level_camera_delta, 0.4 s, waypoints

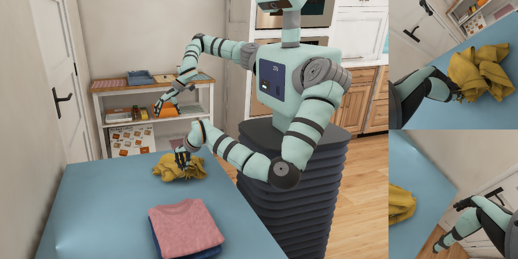R -123 386 1115, 0 100 -1, -97 0 -25, 81, tips 13 -10 103, 18 89 104, 3 90 105. L -50 518 874, 0 100 0, 79 0 -61, 0, tips 13 -31 106, 18 -41 105, 4 -39 105. Base. Camera 588, -1 39 92, 100 2 0

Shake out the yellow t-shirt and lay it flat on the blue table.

R500500500 L471449469500468501500t503469485i497520490m500509495 B500500500
